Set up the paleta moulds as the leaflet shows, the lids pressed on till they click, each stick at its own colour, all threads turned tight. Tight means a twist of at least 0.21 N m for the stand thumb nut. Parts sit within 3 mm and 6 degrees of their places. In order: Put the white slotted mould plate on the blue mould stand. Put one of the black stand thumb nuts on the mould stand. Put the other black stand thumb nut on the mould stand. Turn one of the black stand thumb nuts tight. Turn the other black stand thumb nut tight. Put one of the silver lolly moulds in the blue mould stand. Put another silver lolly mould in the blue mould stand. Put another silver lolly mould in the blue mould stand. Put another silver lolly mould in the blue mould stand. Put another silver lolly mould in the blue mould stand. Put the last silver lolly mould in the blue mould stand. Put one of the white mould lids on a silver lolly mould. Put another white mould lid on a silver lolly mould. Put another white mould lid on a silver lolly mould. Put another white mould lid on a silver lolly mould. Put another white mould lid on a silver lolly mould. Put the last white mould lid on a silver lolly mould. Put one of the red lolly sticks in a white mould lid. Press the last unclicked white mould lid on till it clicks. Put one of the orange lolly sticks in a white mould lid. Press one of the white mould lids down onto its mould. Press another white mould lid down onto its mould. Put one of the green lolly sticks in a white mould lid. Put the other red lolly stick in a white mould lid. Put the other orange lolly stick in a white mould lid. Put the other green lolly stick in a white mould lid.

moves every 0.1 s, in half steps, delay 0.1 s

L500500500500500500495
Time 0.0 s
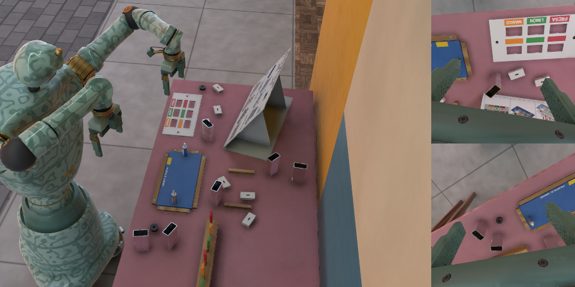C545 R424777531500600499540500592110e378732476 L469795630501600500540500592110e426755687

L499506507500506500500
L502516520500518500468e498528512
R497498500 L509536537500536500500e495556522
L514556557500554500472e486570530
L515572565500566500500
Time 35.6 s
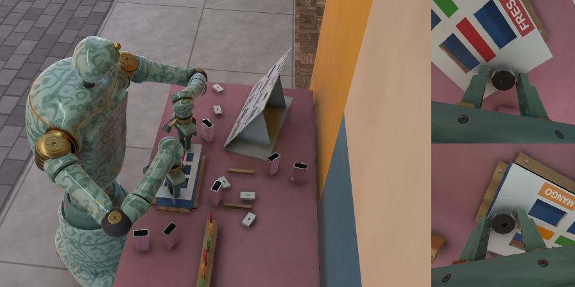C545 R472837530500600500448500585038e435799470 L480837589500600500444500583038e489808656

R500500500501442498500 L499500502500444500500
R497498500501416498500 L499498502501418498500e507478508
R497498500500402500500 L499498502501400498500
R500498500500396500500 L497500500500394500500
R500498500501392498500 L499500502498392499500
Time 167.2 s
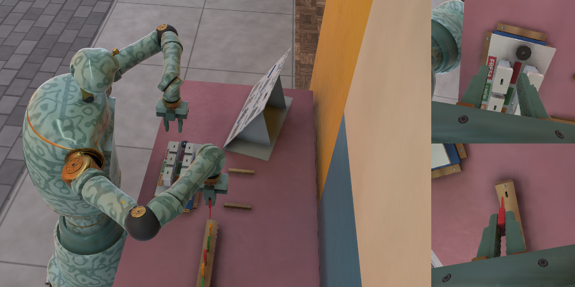C545 R504813502500600500599500488008e461761444 L471815590501600500599499487038e459759662

R461462584 L494502607
R456484590 L495502606
R457496593 L496502602
R455500595 L497502594
R455500595 L498502570
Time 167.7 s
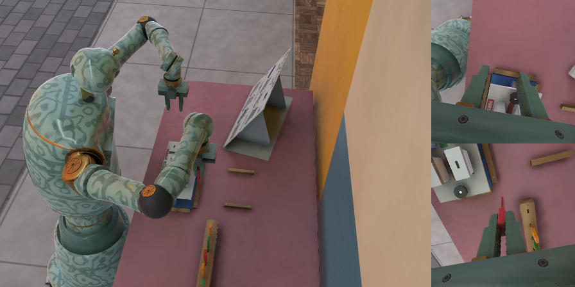C545 R494804525500600500599500488008e470754457 L470814620501600500599499487038e437765684

R455500595 L498500544
R455500595 L498500522
R457500596 L498500506500500500500
R457500596
R457500593
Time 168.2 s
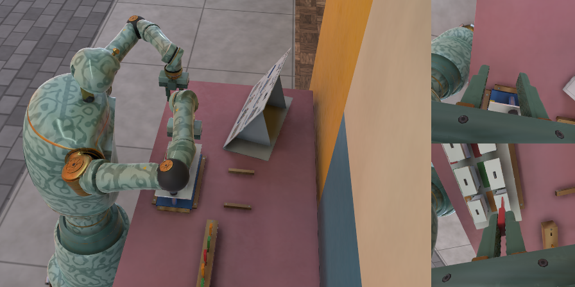C545 R482803551500600499599500488008e479752479 L469815631500600500599500487038e428768690

R458500592
R461500584
R472500562
R483500538
R494500518502500501500
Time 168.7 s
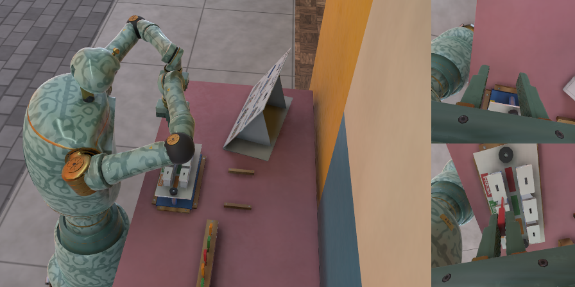C545 R471803574500600499599500488008e481752502 L469815631500600500599500487038e428768690

hold
R500500500
hold
R500500500
R499508504
R499514507
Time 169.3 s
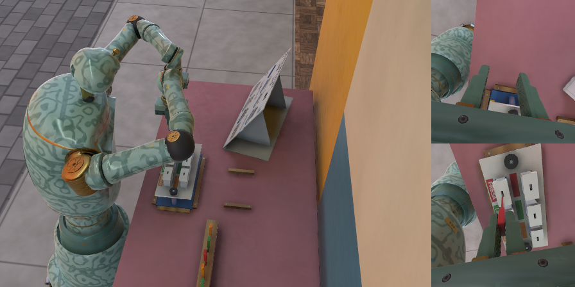C545 R471804576500600500599500488008e481752505 L469815631500600500599500487038e428768690

R501518506
R499520502
R498518499
R500514500
R500508500
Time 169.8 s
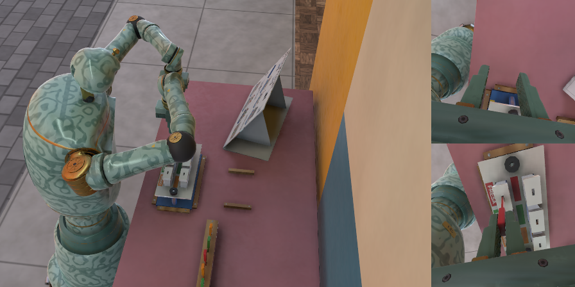C545 R471809577500600500599500488008e482755506 L469815631500600500599500487038e428768690

hold
R498500499
hold
R497502500
R497514500
R500528500
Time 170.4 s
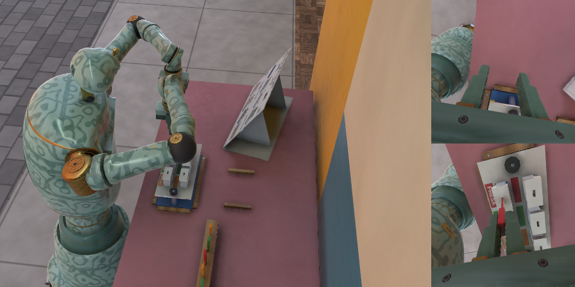C545 R471811577500600500599500488008e483756506 L469815631500600500599500487038e428768690

R500542500
R498552499
R498546499
R500534500
R500518500
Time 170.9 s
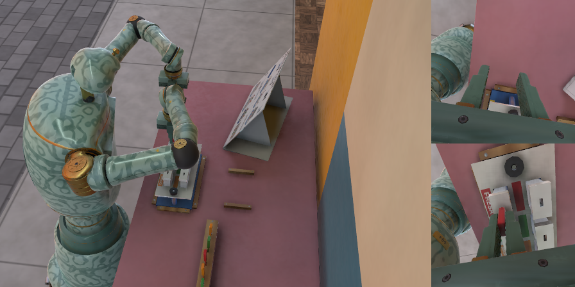C545 R471822577500600500599500488008e484762506 L469815631500600500599500487038e428768690

hold
hold
hold
R498504499500500500514
hold
hold
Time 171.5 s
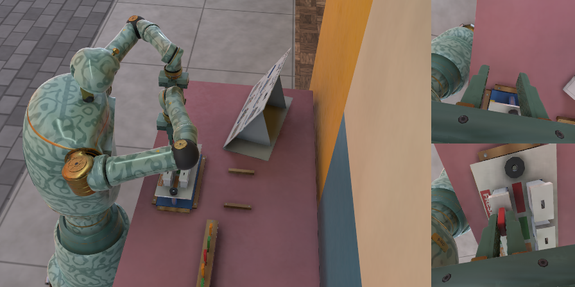C545 R471824577500600500599500488022e485763506 L469815631500600500599500487038e428768690

hold
R500490500
R500476500
R500452497
R501426493
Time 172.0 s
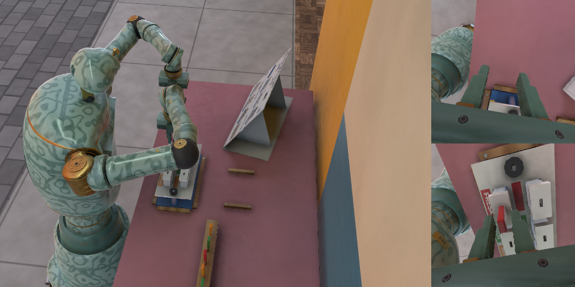C545 R471820577500600500599500488022e484762506 L469815631500600500599500487038e428768690

R508426473
R522444441
R530474414
R535500401
R537516399498500499503
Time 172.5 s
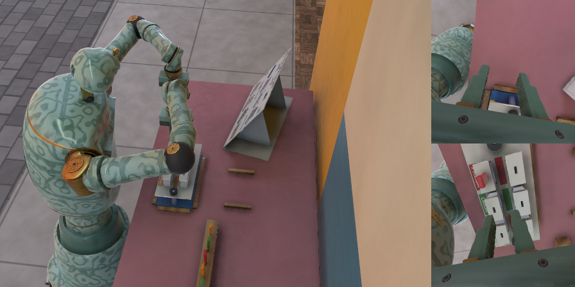C545 R476807563500600501599500488022e482753493 L469815631500600500599500487038e428768690

R537522399
R537522399
R537522399499498502500
R535522398
R537522399
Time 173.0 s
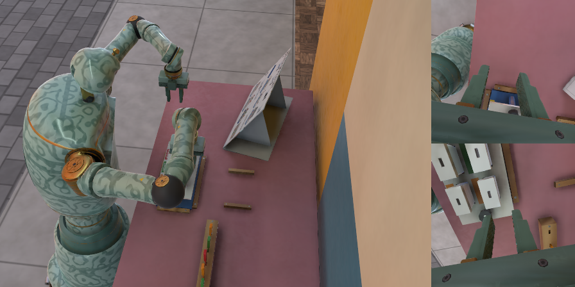C545 R487812535500600501599500489025e476757466 L469815631500600500599500487038e428768690

R538522397
R538522397
R538522397
R537522399
R535520401
